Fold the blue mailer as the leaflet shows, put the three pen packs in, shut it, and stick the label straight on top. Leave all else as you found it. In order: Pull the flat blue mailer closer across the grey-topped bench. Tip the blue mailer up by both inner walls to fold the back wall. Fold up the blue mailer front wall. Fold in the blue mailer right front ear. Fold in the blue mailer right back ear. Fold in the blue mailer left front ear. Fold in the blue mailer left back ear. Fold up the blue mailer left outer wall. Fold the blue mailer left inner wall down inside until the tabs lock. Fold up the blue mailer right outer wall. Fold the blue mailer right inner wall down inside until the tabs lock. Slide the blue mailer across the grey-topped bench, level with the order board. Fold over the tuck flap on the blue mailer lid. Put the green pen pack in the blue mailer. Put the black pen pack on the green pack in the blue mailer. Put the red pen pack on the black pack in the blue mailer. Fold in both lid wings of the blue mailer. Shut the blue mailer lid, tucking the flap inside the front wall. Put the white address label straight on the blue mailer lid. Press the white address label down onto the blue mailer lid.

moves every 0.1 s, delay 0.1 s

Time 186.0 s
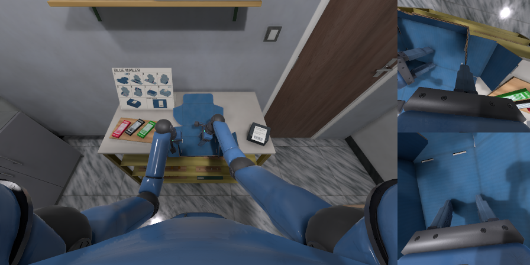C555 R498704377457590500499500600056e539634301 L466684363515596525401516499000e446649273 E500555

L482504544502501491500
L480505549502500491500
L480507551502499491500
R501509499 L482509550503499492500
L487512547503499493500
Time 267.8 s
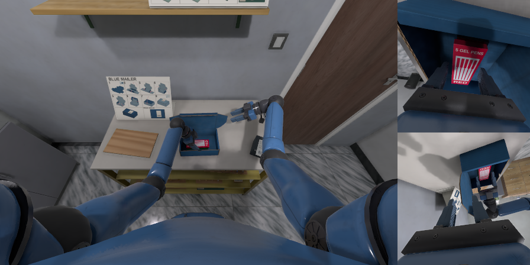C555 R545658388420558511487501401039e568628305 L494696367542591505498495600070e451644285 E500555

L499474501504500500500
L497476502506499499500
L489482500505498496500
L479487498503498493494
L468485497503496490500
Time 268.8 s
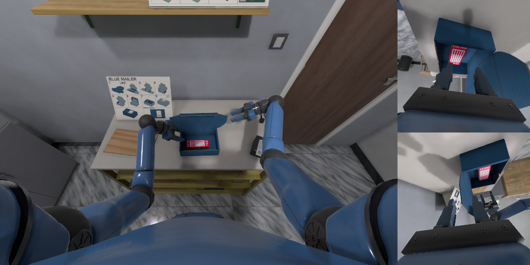C555 R545658388420558511487501401039e569628305 L471672367562576521483487598049e440648278 E500555

L464471519496498491500
L468475523496500491500
L475483525496501491500
L484492525497502493500
L493499522499502494500
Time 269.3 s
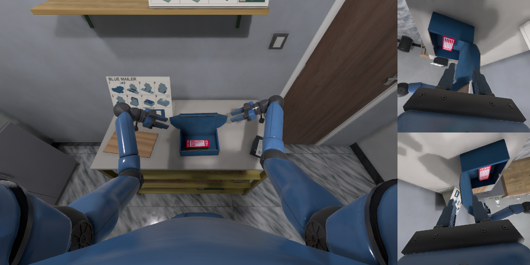C555 R545658388420558511487501401039e568628305 L452658378575564517479498598041e429639293 E500555

L498504517501502495500
L500504509
hold
hold
hold
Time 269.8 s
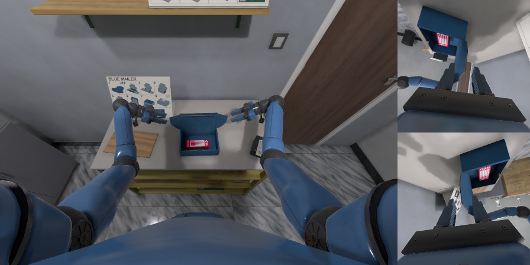C555 R545658388420558511487501401039e568628305 L450658386580559515482500598041e426633301 E500555

R492505501 L508506501
R483512503 L517512503
R477517504 L523517504
R475518504499500500500 L524518505
R477517503 L522516504
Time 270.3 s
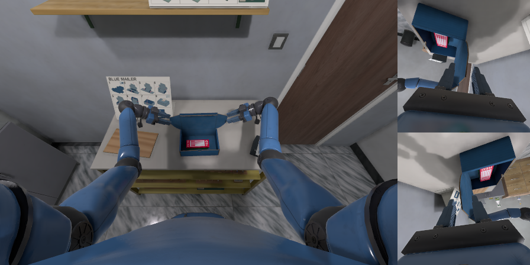C555 R539663389420558511487501401039e566628305 L457663387579559515482499598041e428634301 E500555

R482512503 L517512503
R491506501 L509507502
L503501500
hold
R500499500500500500461 L500500499499500500460
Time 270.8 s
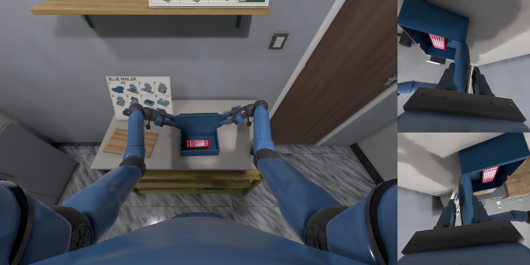C555 R531669390420558511487500401039e562628306 L464669388579559515482499598041e432634301 E500555

L500500500
hold
hold
hold
hold
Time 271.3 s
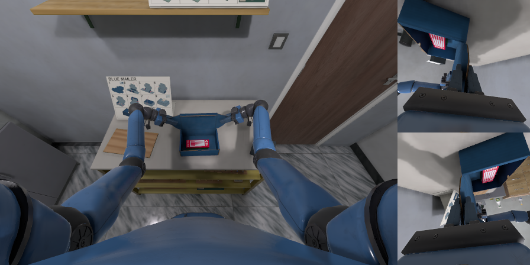C555 R531668390419558510487500401008e562628306 L464669388579559514482500598008e432634301 E500555

hold
hold
R500500498500504499500 L500500498500496500500
R500500496500509499500 L501500496500492500500
R499500493500513499500 L501499493500487500500
R499500492499516499500 L502499491500483500500
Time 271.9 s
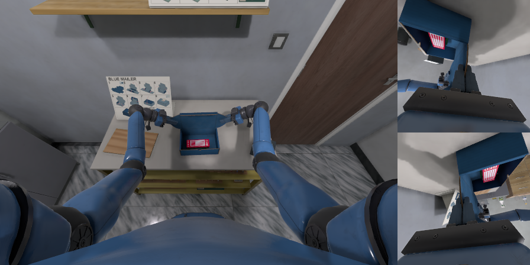C555 R531668389420558516481500402006e561632302 L464669388578559519476500597006e432636297 E500555

R498500492500518499500 L502499492500482500500
R498500494500519499500 L503499494500482500500
R497500495500519499500 L503500496500482500500
R497500496499518499500 L503500496500482500500
R497500497499518500500 L503500497500482500500
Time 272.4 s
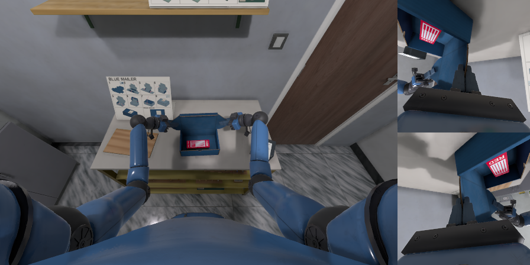C555 R530668386430558541449500414006e557644284 L465668384568559544445500584006e437647280 E500555

R497500497500518500500 L504500497501482500500
R497500497500518500500 L504500497501482500500
R496500497499518499500 L504500497500482500500
R496500497499518500500 L504500498500482500500
R496500497500518500500 L504500498500482500500
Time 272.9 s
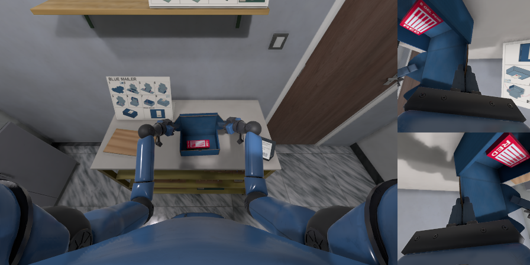C555 R528668385449558563422500437006e552650270 L467669383548559565419500559006e441651266 E500555

R496500498499518500500 L504500498500482500500
R496500498499517500500 L504500498500482500500
R496500498500517500500 L504500498501483500500
R496500498500518500500 L504500498501483500500
R496500498500518500500 L504500498501482500500
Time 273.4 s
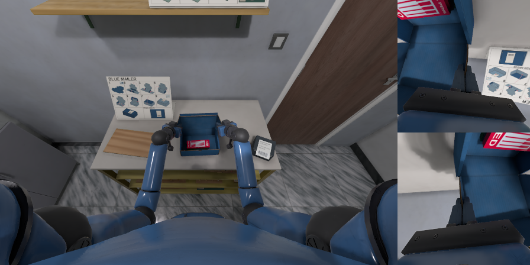C555 R526668383474558577405500468006e548652260 L469668382522559578404500527006e444653259 E500555

R496501498501518500500 L504501498502482500500
R497502496503517501500 L504502497504484500500
R498503494506514501500 L504503495507486500500
R499505492511509501500 L502505492512491500500
R500506490516504501500 L500506489516496500500
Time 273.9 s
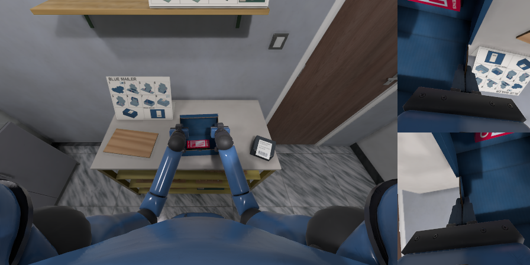C555 R524669382500552585400500500006e546653256 L471669380495553585400500495006e446653257 E500555

R501507488517500500500 L499507488517500501500
R502507489516498500500 L499507490516502501500
R502506491514498499500 L499507491514502501500
R501506494511498499500 L499506493512501501500
R502504496509499499500 L498505494510501501500
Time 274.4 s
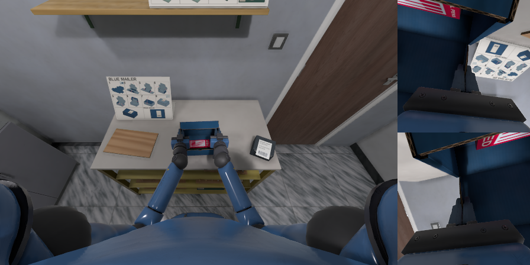C555 R524672376500523597400499500006e550654244 L471672375495524597400501495006e442654245 E500555

R501504496508499499500 L499504495508501501500
R501504496507499499500 L498505495507501501500
R501504496506499499500 L499504495507501501500
R501503497506500499500 L498504496506500501500
R500504498506500500500 L499504497506500501500
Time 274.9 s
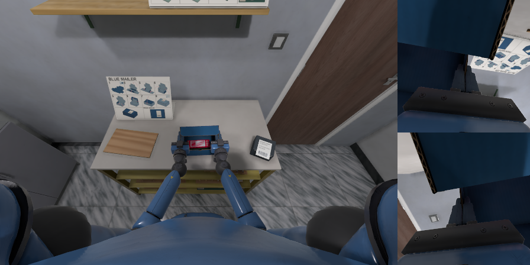C555 R525675374497508600400500497006e551654241 L471675372498508600400500498006e440654242 E500555

R500504498506500500500 L498504497506500500500
R500503498505499499500 L499503498505500500500
L499502499
R500500500
hold
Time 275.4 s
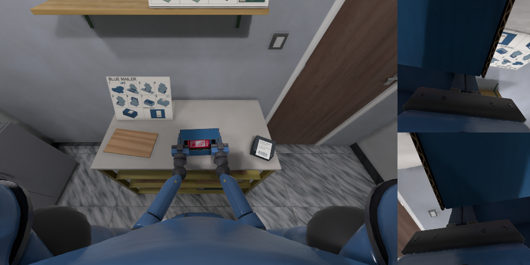C555 R525676372496498600400501496006e550654241 L471676371499498600400499499006e440654243 E500555

hold
R500499501500500500534
hold
hold
hold
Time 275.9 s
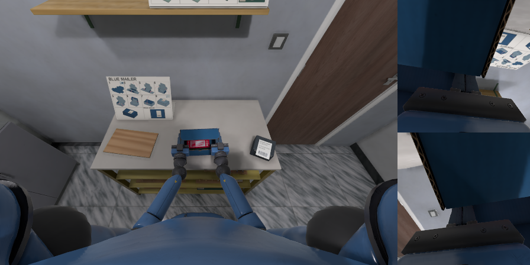C555 R525676372496498600400501496006e550654241 L471676371499498600400499499006e440654243 E500555

R500500500 L499500500
hold
R500500498
R500500489
R501500478
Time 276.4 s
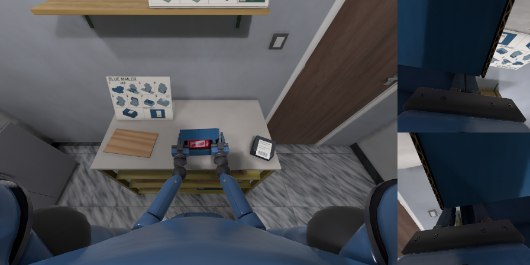C555 R525676372496498600400501496040e551654241 L471676371499498600400499499006e440654243 E500555

R502501468
R502500464
R504499473499499500500
R506498485498498500503
R510496495495495500500
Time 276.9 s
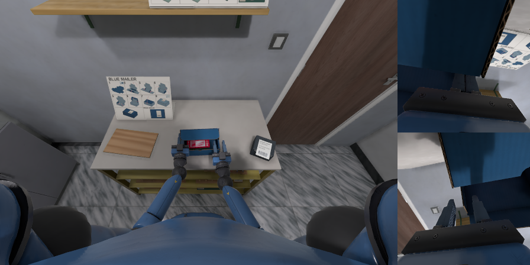C555 R526676357495499600400501495040e556652228 L471676371499498600400499499006e440654243 E500555

R514494501491492501511
R516492503490489502500
R514492503489488503507
R512493504490487504500
R509494505490486505508
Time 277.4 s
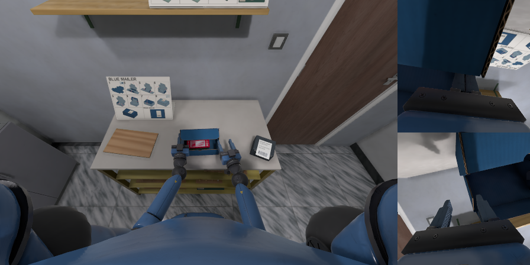C555 R533673357479514597402496479058e551651221 L471676371499498600400499499006e440654243 E500555

R506493505491485506500
R505494506492484507507
R504493507494484507500
R503493507495483507506
R502492507496483506500
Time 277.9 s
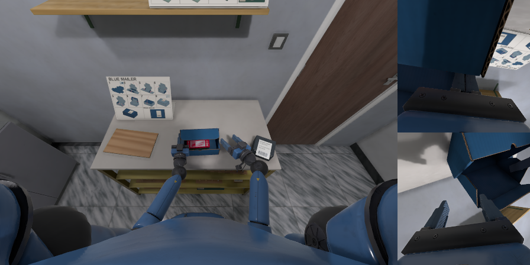C555 R537669360450524583413480454073e547653233 L471676371499498600400499499006e440654243 E500555

R501492508496483506507
R500491508497482505500
R500490508498482505506
R499490508498482505500
R497490508498482505500
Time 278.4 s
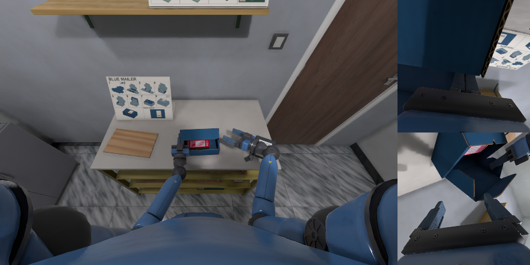C555 R538664364423521560436468430092e553653254 L471676371499498600400498499006e440654242 E500555

R493490508498482504500
R490490507498482504500
R487490507498482504500
R484490507497482504500
R480491506497482503500
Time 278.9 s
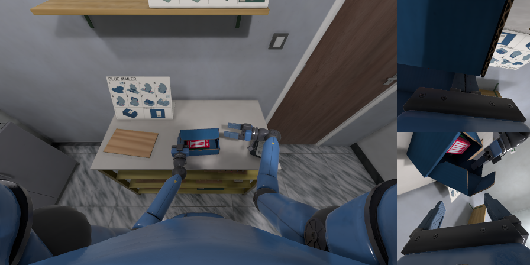C555 R534659368406515530467461414092e561647276 L471676371498498600400498498006e440654242 E500555

R476492504497482503500
R471493502497483503500
R468495500497485502500
R467498498498490501500
R468501497499495500500
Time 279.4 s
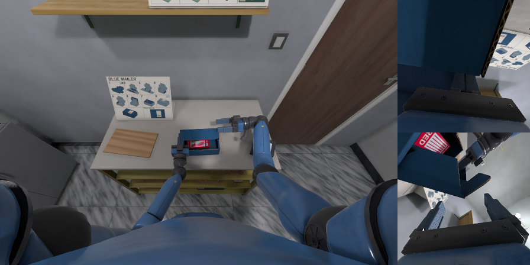C555 R520655370401510496499454411092e561637295 L471676371498498600400498498006e440654242 E500555

R475505496501499500500
R484509494502500500496
R492512493502500500500
R497513493503500500500
R500508496
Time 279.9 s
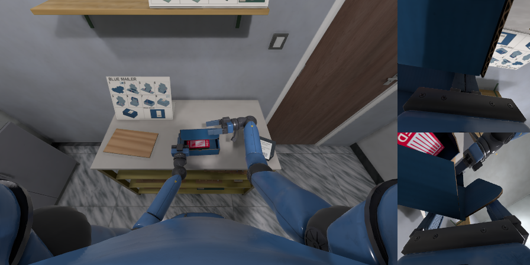C555 R508658368401509492503456410092e556638295 L471676371499498600400498498006e440654243 E500555

hold
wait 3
L500500500500500499524
hold
hold
hold
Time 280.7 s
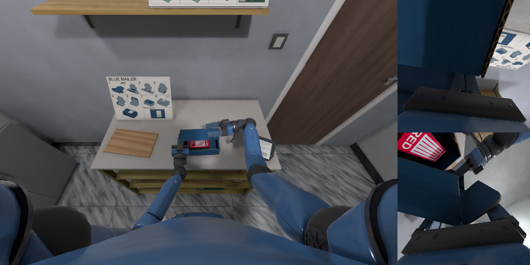C555 R508660367401509492503457410088e556639294 L471676371498498600400499498007e440654243 E500555

hold
hold
L500500494
L500500483
R500501499501500500500 L501500472
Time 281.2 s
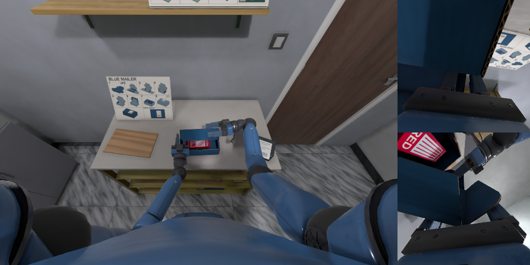C555 R508660367401509492503457410088e556639294 L471676370498498600400499498030e440653242 E500555

R500501499502500500500 L501500463
R500502499505500500494 L499500466499500502500
R500505498510500500500 L497499479497499505500
R500507497515499500488 L494499491495497507500
R500509497517499501500 L492499497492496510500
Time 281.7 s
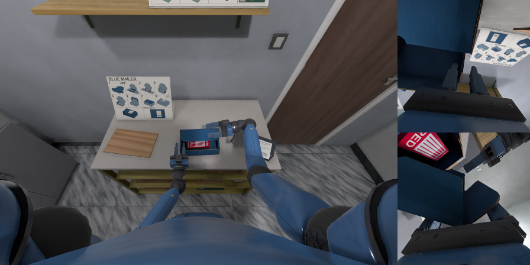C555 R508662367401510493503465406083e556639293 L470676354498501600400496498030e433652230 E500555

R500510497518500501493 L491500500490497511496
R500510496519500501500 L491499501490498511500
R500510496519500501490 L491499501489499511494
R500510497518500500493 L492500502489499511500
R500511497518500500492 L492500504489500511492
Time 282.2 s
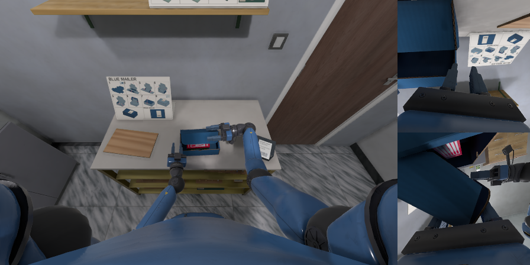C555 R508666365401510496504499400060e556641291 L466676354491517598403475496029e432651228 E500555

R500511498518500501495 L493500505488502510500
R500511498516500501489 L493500506488504510497
R500512497514501500500 L494500507488505510500
R500512496512501500500 L494500508488505509496
R500512496510500500496 L494500510488507508500
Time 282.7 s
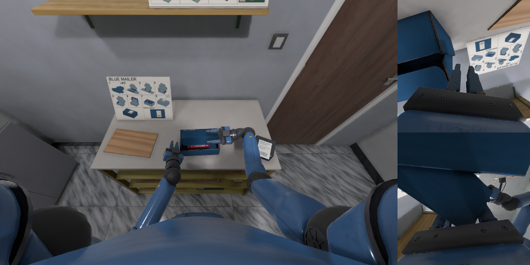C555 R508672362400510499504530405055e556642288 L462676357491536593410457508018e434652229 E500555

R500512496508500500500 L494500512488509508497
R500513496506500500497 L495500513488510508500
R500513495503500500513 L495499514489511508500
R500513492498500499500 L495498516490513507500
R500512490494500498526 L495498517490514507496
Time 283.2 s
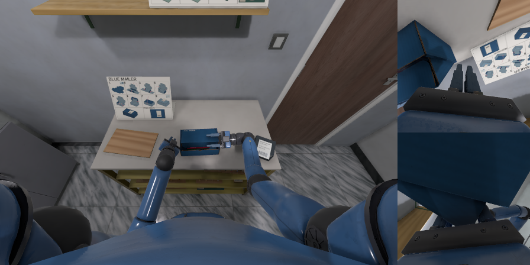C555 R508678360400508501503544410049e556643286 L458676363498555584421448533011e440653237 E500555

R500510490491500497500 L494498516491515507500
R500507494489501495513 L493498516491516506495
R500507495485502492500 L493498516491515505500
R499508496483502491500 L494499516492515505500
R499509497483501492500 L494499515492516506500
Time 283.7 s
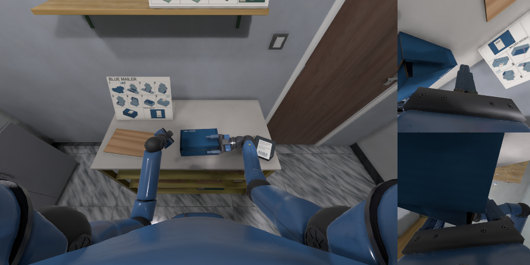C555 R508682356401515501504527404079e555646281 L455675372513569571441448562000e442653253 E500555

R500509498485501493500 L494499513492516505500
R500508498488500494500 L495499511492516504500
R500505499492500497500 L497499509492515504500
L498499507492514504500
R499503500498500499500 L498499506493512503500
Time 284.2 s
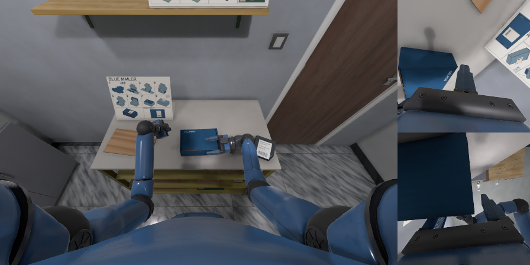C555 R508686355403525498504505400079e555645282 L453674379526580554468455583000e441650271 E500555

L499499505494509502500
L500500503496506502500
hold
hold
hold
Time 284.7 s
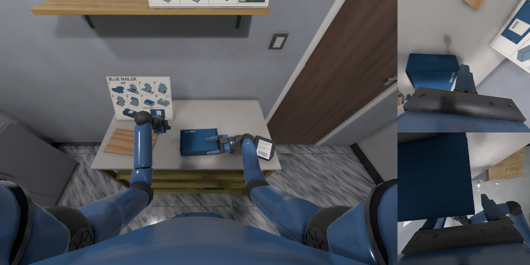C555 R508686355403525498504505400079e555645282 L452674381530586542483462591000e440647280 E500555

hold
hold
hold
L500501501
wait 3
R500494500
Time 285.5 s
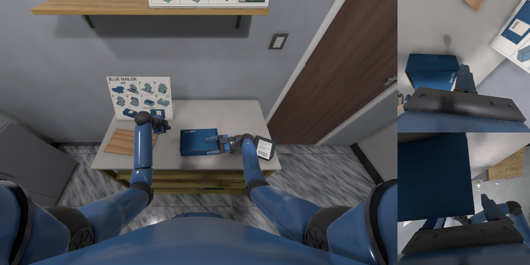C555 R508686355403525498504505400079e555645282 L452674381529586542483462591000e440647280 E500555

R501485500499500498500
R505482502502503498500
R509486502505506497497
R514489502508509495500
R517492503510512493500
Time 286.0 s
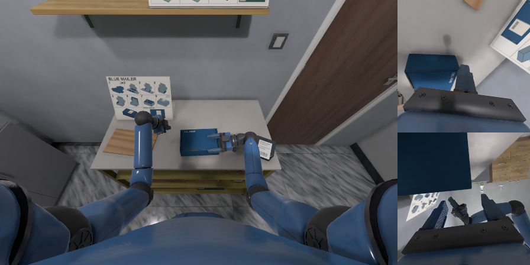C555 R511679356405530505498509400079e555648276 L452674381529586542483462591000e440647280 E500555

R517494502510513493500
R516495501510514493500
R516496501510514492492
R515497500510514492487
R515498499510514493500
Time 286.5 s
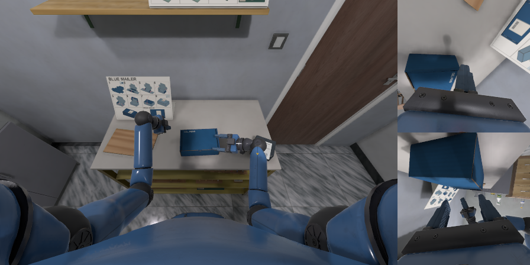C555 R520676356415540535476530408063e553652259 L452674381529586542483462591000e440647280 E500555

R515498498510514493495
R515499498510514493500
R516500498510514492496
R516501498510514492500
R516501498510514492495
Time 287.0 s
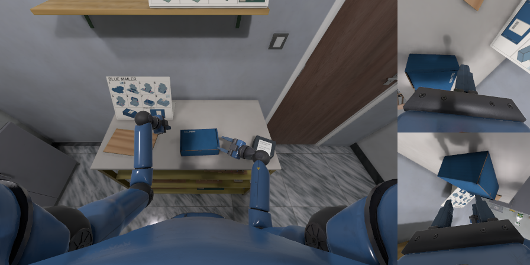C555 R529675355435541564459551425054e549654242 L452674381529586542483462591000e440647280 E500555

R517501498510513491500
R518502497510513491495
R519503497509513491500
R519503497509513490496
R520503496510513490500
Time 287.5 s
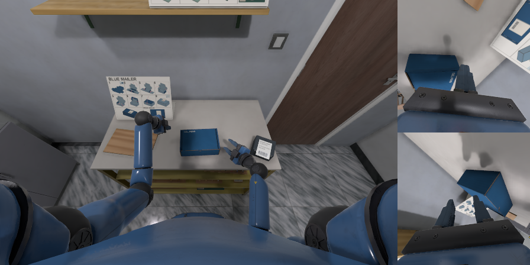C555 R539677354461537584453571447040e546652227 L452674381529586542483462591000e440647280 E500555

R520503495510512490495
R521503495509512490500
R522504494509513489496
R523505493508513489500
R523504493508513489500
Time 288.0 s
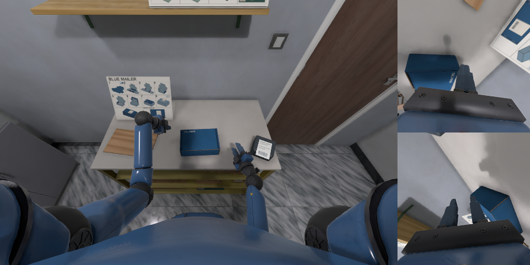C555 R551679351489526596460587472031e545649217 L452674381529586542483462591000e440647280 E500555

R524504492507514489500
R525505490507514489500
R525505489506514489500
R527506488505515489500
R528507486503516490500
